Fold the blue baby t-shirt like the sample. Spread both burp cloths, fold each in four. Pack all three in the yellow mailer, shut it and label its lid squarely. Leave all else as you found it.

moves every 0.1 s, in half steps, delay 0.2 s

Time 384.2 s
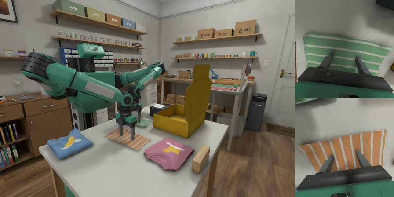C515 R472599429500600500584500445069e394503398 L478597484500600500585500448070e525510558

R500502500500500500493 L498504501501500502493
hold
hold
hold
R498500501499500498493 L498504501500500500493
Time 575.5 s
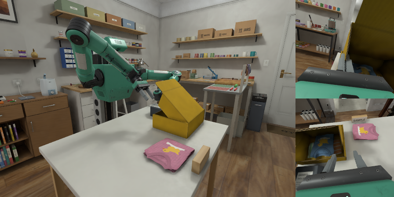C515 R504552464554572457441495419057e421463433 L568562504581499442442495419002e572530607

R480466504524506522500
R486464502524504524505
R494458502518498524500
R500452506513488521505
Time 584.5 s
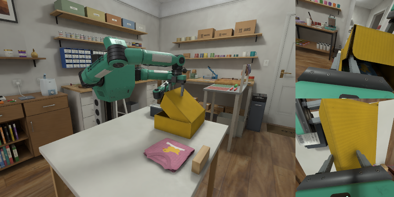C515 R547551478499600500581500441072e461489442 L565562508580504440441495420026e572530611

L470500529505502506500e499496517
L480500523507504508500
L500494518512502514500
L513494518519502518500
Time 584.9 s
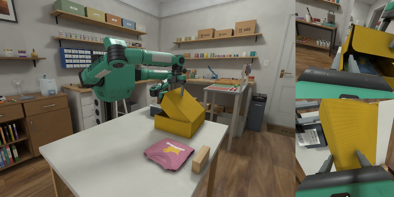C515 R547551478500600500581500441072e461490442 L558563514579509439439495421026e572529615

L525492523523502520500
L533490529522500523500
L538490531522500523500
L538492528522502523500
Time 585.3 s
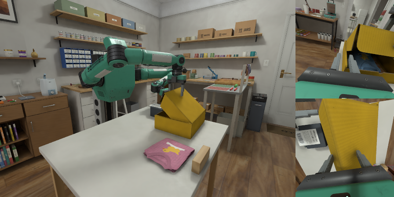C515 R547551477500600500581500441072e461489442 L560562519575527440438498421026e570523625

L543496519521502521500
L550498509518500521500
L557498501517500522500
L560496496517500522500e494472502
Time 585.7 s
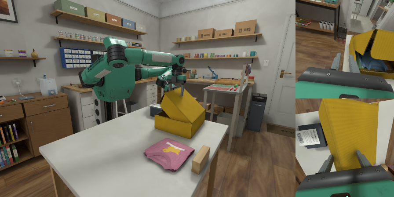C515 R547551477500600500581500441072e461489442 L569561525569548446438500422026e566516639

L553496494516500521500
L540498494516500518500
L521498497510500512500
hold
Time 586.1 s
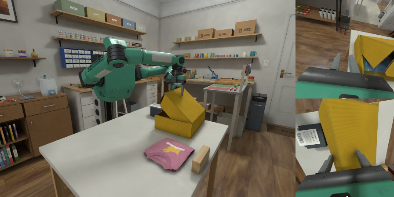C515 R547551477500600500581500441072e461489442 L582560524560564452438500422026e564511641

hold
hold
L512502487504502510500
L529504472507504520497
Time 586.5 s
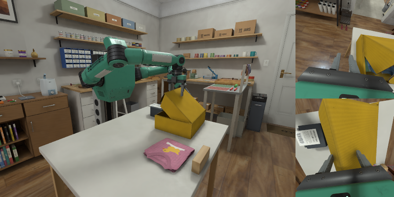C515 R547551477500600500581500441072e461489442 L584560524556570455438500422026e564510640

L541504459508506525500
L546504455509506526496
L550506451509506526500
L550508448510506523500
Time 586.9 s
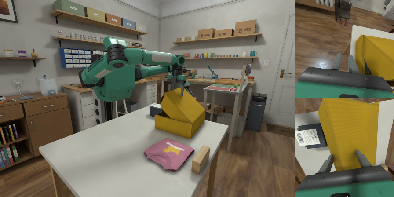C515 R547551478500600500581500441072e461489442 L589561520548576457437496423023e566508635

L549508450510506523500e515494423
L545508451508504525497
L539510447505502524500
L534512441503502521500
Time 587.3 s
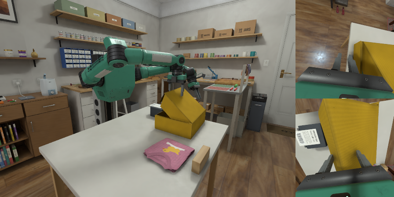C515 R547551477500600500581500441072e461489442 L601564508528588462434489426021e569506621

L526514432503500521500
L519516425503498521497
L510518420503498521500e497524386
L501518419503500521500e488526386
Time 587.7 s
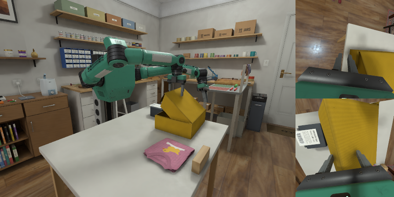C515 R547551477500600500581500441072e461489442 L609566496511593465436480426018e571510603

L490518427501500520500e485528397
L478520435501500520500e481532408
L467518444502500514500e481524424
L457520445502500509497e480522435
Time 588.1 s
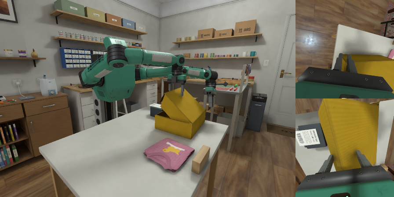C515 R547551477500600500581500441072e461489442 L610571479496594467440471425015e569515581

L450524443502498506500e479520442
L445526437502500506500e473520436
L446522441501500504500e476518436
L450520445501500504500e473518441
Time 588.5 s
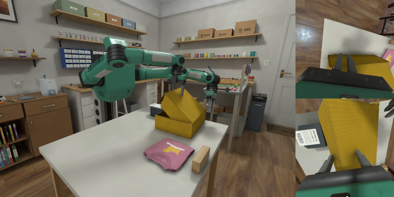C515 R547551477500600500581500441072e461489442 L603575469488594468443467425015e566519568

L459516459501500504500
L467512471502500506500
L477506486
L480504496
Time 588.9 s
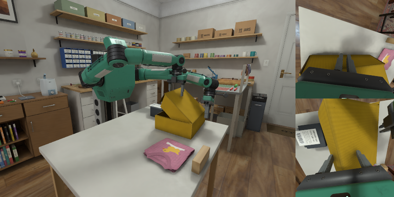C515 R547551477500600500581500441072e461489442 L593580456484594469444466424012e561522557

L483500504
L481500506
L484500506
L488500505
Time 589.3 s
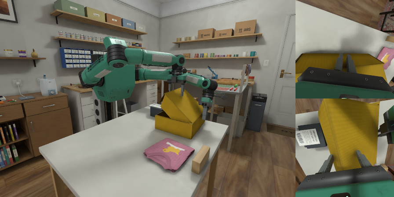C515 R547551477500600500581500441072e461489442 L588582454482594470445465424012e561523556

L493498504
hold
hold
R497504500498500494500 L491498502
